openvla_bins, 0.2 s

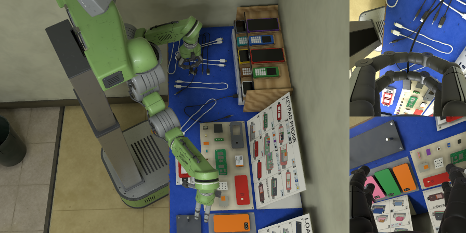R 122 322 1542, 6 46 88, 29 -86 43, 126, tips 18 -74 147, 18 74 147, -18 74 147, -18 -74 147. L 68 -239 1850, 1 49 87, 97 -22 11, 0, tips 18 6 129, 18 -5 129, -18 -8 131, -18 7 131. Base. Camera 2527, -6 -46 -88

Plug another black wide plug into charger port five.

128 128 128 128 128 128 255 128 128 128 128 128 128 128 128 128 128 128 128 130 115 126 124 101 76 0 128 128 128 128 128 128 128 128 128 128 128 128 128 128 128
